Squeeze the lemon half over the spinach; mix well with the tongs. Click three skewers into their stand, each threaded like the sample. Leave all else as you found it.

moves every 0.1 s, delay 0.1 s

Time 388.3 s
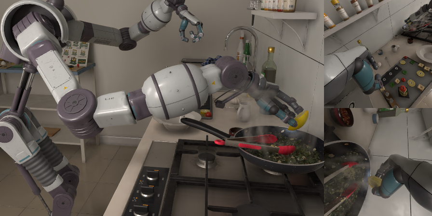C519 R600585471570557457553500585035t522526654i530582655m505583655e443578461 L540549653492598485410500545008t524462633i526422635m509446593e448553739

R470500492m501484494
R472500485i499473490
R482500487
R493500494
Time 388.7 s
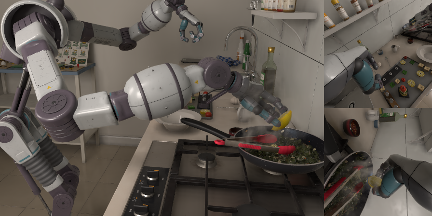C519 R588585468570557457553500585035t522526654i530581655m505582655e430575452 L540549653492598484410500545008t524462633i526422635m509446593e448553739

R500500499
hold
hold
hold
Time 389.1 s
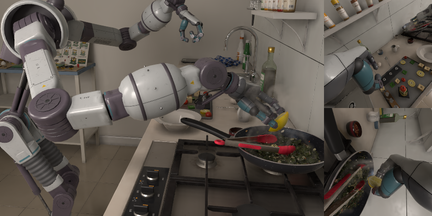C519 R586585467570557457552500585035t522526654i529581655m505582655e428574451 L540549653492599485410500545008t524462633i526422635m509446593e448553739

R499500499
R499500498
hold
hold
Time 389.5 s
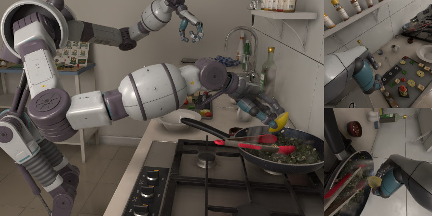C519 R586585466570557457552500585035t522526654i529581655m505582655e428574451 L540549653492599485410500545008t524462633i526422635m509446593e448553739

hold
hold
hold
hold
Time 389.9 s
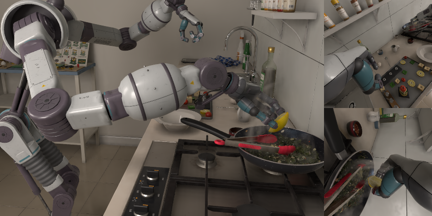C519 R586585466570558457552500585035t522526654i529581655m505582655e428574451 L540549653492599485410500545008t524462633i526422635m509446593e448553739

Rt503538489i500477492m501486495
Rt502531492i500481494m501489496
R499500501t501525494i500485496m501491497
R497500503500499501500t501523495i500487496
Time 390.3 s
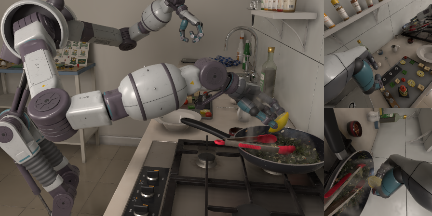C519 R586585466570558457552500585036t522525654i529582655m505582655e428574451 L540549653492599485410500545008t524462633i526422635m509446593e448553739

R494499507500499502500t501521496i500488497m501492498
R489498512501498504500t500520496i500489497
R484498518502497507500t500519497m501493498
R479497524503496509500t500519497i500489498
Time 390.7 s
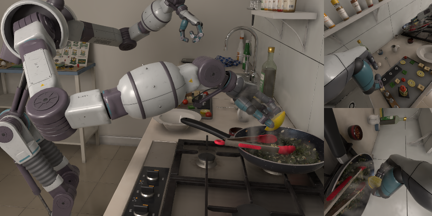C519 R582585470568561459550501586040t522523654i530583655m506583656e427572449 L540549653492599485410500545008t524462633i526422635m509446593e448553739

R475497530504496511500t500519497i500490498
R470497535505495513500t500519497
R467497539505494514500
R465496541506493515500t500518497
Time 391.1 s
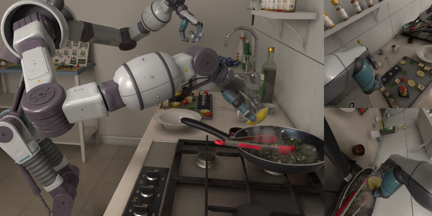C519 R573584482561571466545504589041t522522654i530583656m506583656e426569447 L540549653492599485410500545008t524462633i526422635m509446593e448553739

R465497542506493516500
R465497541506494516500
R465497541506494516500
R465499541506493516500
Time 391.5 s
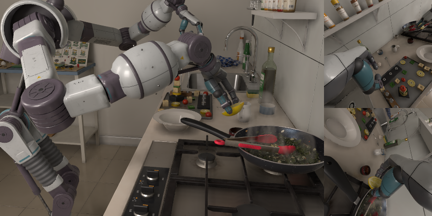C519 R555583502545587478535505594041t522522654i530583656m506583656e427566447 L540549653492599485410500545008t524462633i526422635m509446593e448553739

R466501542505493516500m500493498
R467504541505494515500
R468508540505495514500
R468514539505495513500
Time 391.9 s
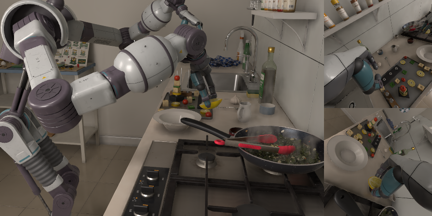C519 R542584517530595487526505596041t521522654i530584656m506584656e431567449 L540549653492599485410500545008t524462633i526422635m509446593e448553739

R468518538505495513500
R469523537505495512500
R472527535504495510500
R475530530503496509500
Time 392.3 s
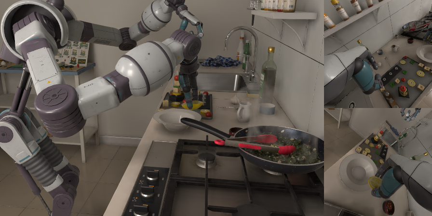C519 R526593536512599496517502598041t521522654i530584656m506584656e432574453 L540549653492599485410500545008t524462633i526422635m509446593e448553739

R479530525503497508500
R484530520503498506500
R488528515502498504500
R493525509501499503500
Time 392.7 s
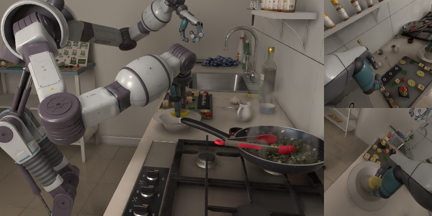C519 R518606546502600499513500599042t521522654i530584656m506584656e431581455 L540549653492599485410500545008t524462633i526422635m509446593e448553739

R497521505
R499516501
R499511500
R500505500
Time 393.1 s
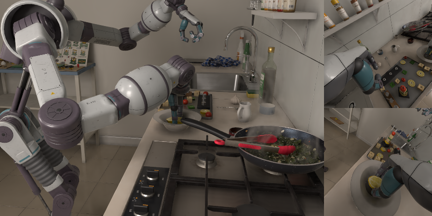C519 R516614548500600500513500599042t521522654i530584656m506584656e430583456 L540549653492599485410500545008t524462633i526422635m509446593e448553739

R500503500
hold
hold
hold
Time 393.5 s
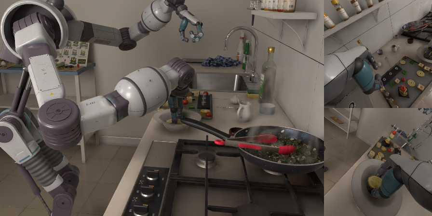C519 R516615548500600500513500599042t521521654i530584656m506584656e429583456 L540549653492599485410500545008t524462633i526422635m509446593e448553739

Rt501517498i499491498m500494498
Rt501512498i500498498m500500498
Rt500504499i500507499m500507498
Rt500500499i500510499m500510499
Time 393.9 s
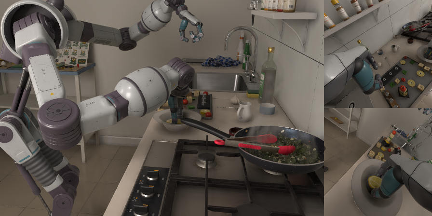C519 R516615548500600500513500599044t521521654i530586655m506586656e429583456 L540549653492599485410500545008t524462633i526422635m509446593e448553739

Ri500508499m500508499
Ri500506499m500505499
Ri500502500m500502500
hold
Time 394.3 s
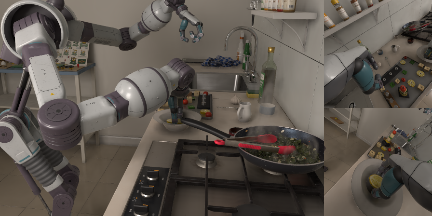C519 R516615548500600500513500599053t521521653i530596654m506594654e429583456 L540549653492599485410500545008t524462633i526422635m509446593e448553739

Ri500499501
Ri500499500
hold
hold
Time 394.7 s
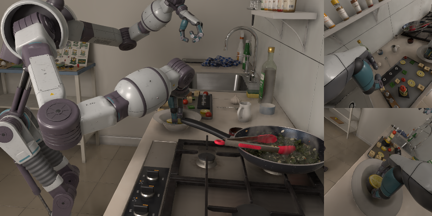C519 R516615548500600500513500599053t521521653i530595655m506595654e429583456 L540549653492599485410500545008t524462633i526422635m509446593e448553739

hold
hold
hold
hold
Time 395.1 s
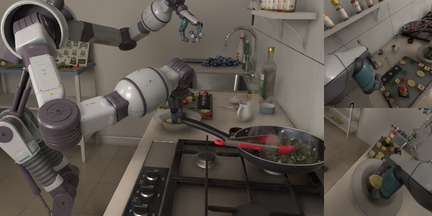C519 R516615548500600500513500599053t521521653i530595654m506595654e429583456 L540549653492599485410500545008t524462633i526422635m509446593e448553739

hold
hold
R501500501
hold
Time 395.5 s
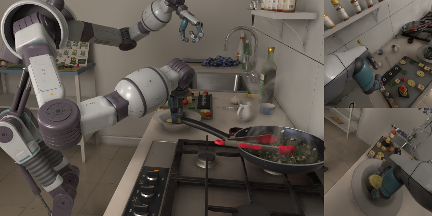C519 R516615548500600500513500599053t521521653i530595654m506595654e429583456 L540549653492599485410500545008t524462633i526422635m509446593e448553739

hold
R500496501m500501500
R500490500
R501481498500502500500
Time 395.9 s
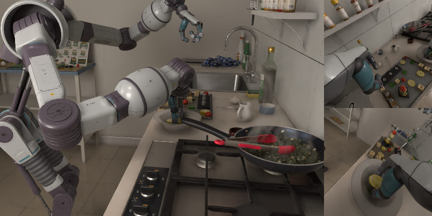C519 R516615548500600500513500599053t521521653i530595654m506595654e430583456 L540549653492599485410500545008t524462633i526422635m509446593e448553739

R503474495500505500500t500498500i500502500m500502500
R507468488500510501500t500495500i500505500m500505500
R511465480501516501500t500491500i500508500m500508500
R516464472501523501500t500489500i500510500m500510500
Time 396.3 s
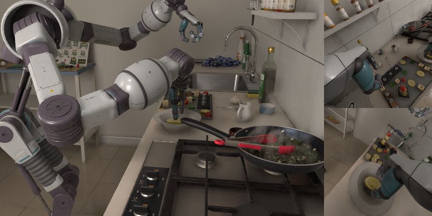C519 R518602545499600500523500597060t521518653i530598654m506599655e430577453 L540549653492599485410500545008t524462633i526422635m509446593e448553739

R520466466501528502500t500491500i500509500m500508500
R522468462502532502500i500505500
R523471461502534501500
R523476460501534500500
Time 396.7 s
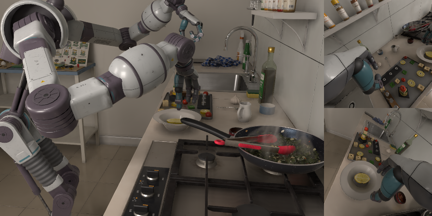C519 R527588530497600503561500579079t521508653i530608655m506608655e425567446 L540549653492599485410500545008t524462633i526422635m509446593e448553739

R523482460500534500500
R523490460500534500500
R524495460500534500500
R523499460500534499500
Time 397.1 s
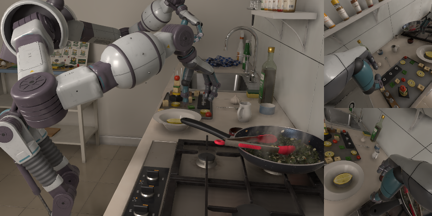C519 R537582513497600505592500540080t521508653i530608655m506608655e421560442 L540549653492599485410500545008t524462633i526422635m509446593e448553739

R523501460499534499500
R523502460499534499500
R524502460499534499500
R523502460499534500500
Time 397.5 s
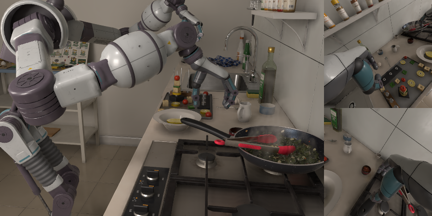C519 R545581498500600507600500497080t521508653i530608655m506608655e422559442 L540549653492599485410500545008t524462633i526422635m509446593e448553739

R523502460498534500500
R523503461498534500500
R524503461498534500500
R523503461498534500500
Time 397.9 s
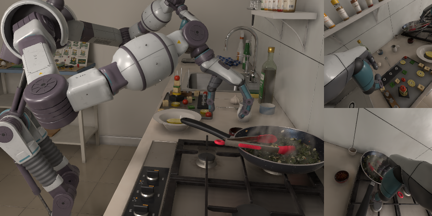C519 R556582479503600506583501445080t521508653i530608655m506608655e433565449 L540549653492599485410500545008t524462633i526422635m509446593e448553739

R522502463498532500500
R520502468498528500500
R516502474498524500500
R511502482498517500500
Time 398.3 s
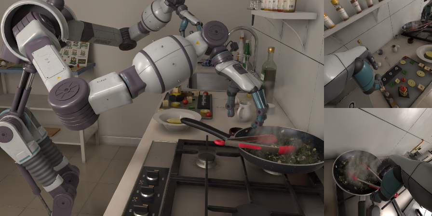C519 R565582464505600504552501414080t521508653i530608655m506608655e445568458 L540549653492599485410500545008t524462633i526422635m509446593e448553739

R507501489498510500500
R503501494499505501500
hold
R500501501499500500500
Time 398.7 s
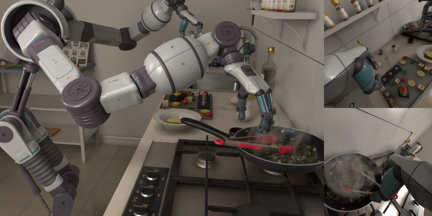C519 R568583459505600503539501408080t521508653i530608655m506608655e448568460 L540549653492599485410500545008t524462633i526422635m509446593e448553739

R500501501
hold
hold
hold
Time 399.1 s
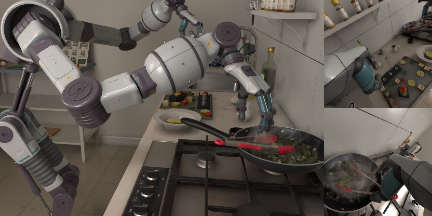C519 R568583460505600502539500408080t521508653i530608655m506608655e448568460 L540549653492599485410500545008t524462633i526422635m509446593e448553739

hold
hold
hold
hold
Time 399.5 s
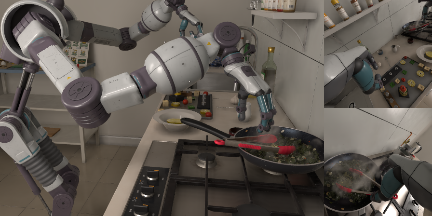C519 R568583460505600502539500408080t521508653i530608655m506608655e448568460 L540549653492599485410500545008t524462633i526422635m509446593e448553739

hold
hold
hold
hold
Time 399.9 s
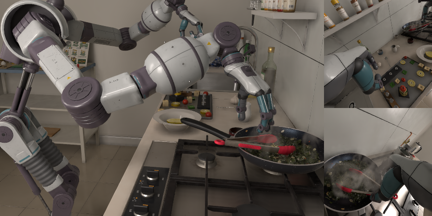C519 R568583460505600502539500408080t521508653i530608655m506608655e448568460 L540549653492599485410500545008t524462633i526422635m509446593e448553739

hold
hold
hold
hold
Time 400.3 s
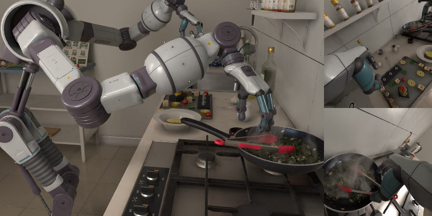C519 R568583460505600502539500408080t521508653i530608655m506608655e448568460 L540549653492599485410500545008t524462633i526422635m509446593e448553739

R499509498
R497518496
R495527496500501500500
R495530496
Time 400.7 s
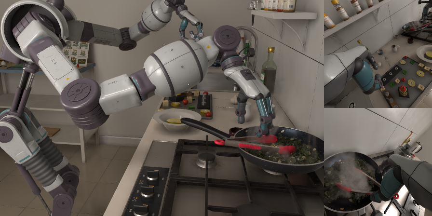C519 R567588459505600502539500408080t521508653i530608655m506608655e446571459 L540549653492599485410500545008t524462633i526422635m509446593e448553739

R497528498e491507497
R499521499
R500513500
R500508500
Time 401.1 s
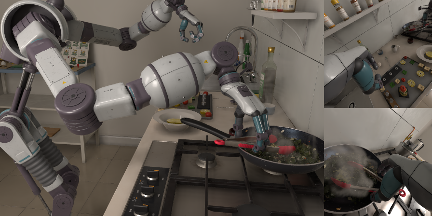C519 R566598458505600502538500408080t521508653i530608655m506608655e443573459 L540549653492599485410500545008t524462633i526422635m509446593e448553739

hold
hold
Rt499502500i500498500m500498500
Rt499505500i500495500m500495500
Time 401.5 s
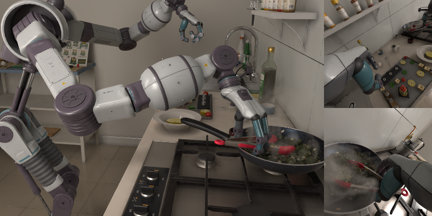C519 R566600458505600502538500408079t522509653i530608655m506608655e443574459 L540549653492599485410500545008t524462633i526422635m509446593e448553739

Rt499505500i500495500
R500500500t499504500i500495500m500495500
Rt500504500i500495500m500495500
Ri500495500m500495500
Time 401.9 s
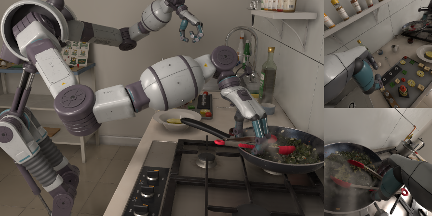C519 R566600458505600502538500408069t522513653i530603655m506603655e443574459 L540549653492599485410500545008t524462633i526422635m509446593e448553739

Rt500504500i500495500m500495500
Rt500504500i500495500m500495500
Rt500504500i500495500m500495500
Rt500499500i499500500m500495500
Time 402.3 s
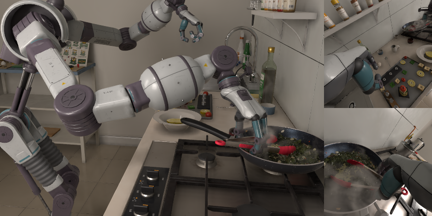C519 R566600458505600502538500408059t521517653i530597655m506596655e443574459 L540549653492599485410500545008t524462633i526422635m509446593e448553739

Ri500501500m500495500
Rm500495500
Rm500495500
Rm500495500
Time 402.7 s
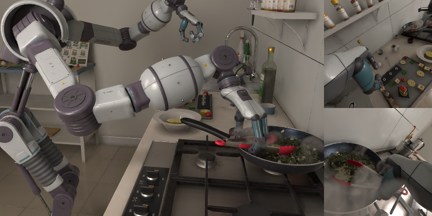C519 R566600458505600502538500408057t521516653i530597655m506590655e443574459 L540549653492599485410500545008t524462633i526422635m509446593e448553739

Rt501515499i500492499m500496499
Rt502529495i500483497m500493497
Rt503540491i499476495m500489496
Rt502529492m500490496
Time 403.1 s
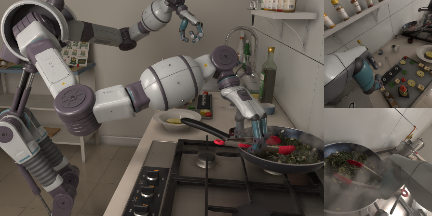C519 R566600458505600502538500408033t522532652i530587653m506584653e443574459 L540549653492599485410500545008t524462633i526422635m509446593e448553739

R500500500t501523493i500478494m500487497
Rt501520494i500479495m500488498
Rt501515496i500484496m501491499
Ri500487497
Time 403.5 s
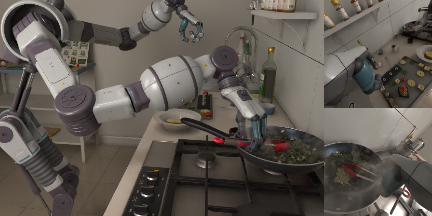C519 R566600458505600502538500408024t522535652i530582653m505578653e443574459 L540549653492599485410500545008t524462633i526422635m509446593e448553739

Rm501494498
hold
Rt501521494i499484496m500490497
hold
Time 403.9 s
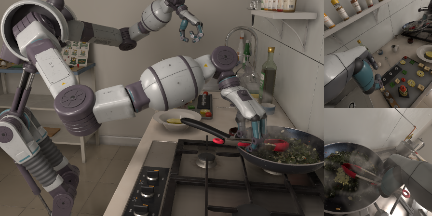C519 R566600458505600502538500408025t522535652i530582654m506578654e443574459 L540549653492599485410500545008t524462633i526422635m509446593e448553739

hold
hold
hold
hold
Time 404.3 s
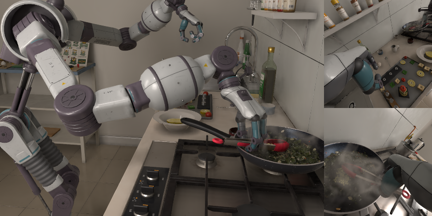C519 R566600458505600502538500408024t522534652i529581654m506577654e443574459 L540549653492599485410500545008t524462633i526422635m509446593e448553739

hold
Rt501516496i500489497m500493498
Rt500505499i500497499m500498499
Rt500499500i500501500m500501500
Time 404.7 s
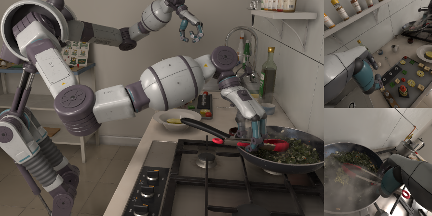C519 R566600458505600502538500408025t522533652i530581654m506577654e443574459 L540549653492599485410500545008t524462633i526422635m509446593e448553739

hold
Ri500501500m500501500
Rt500501500m500501500
Rt500499500i500502500m500503500
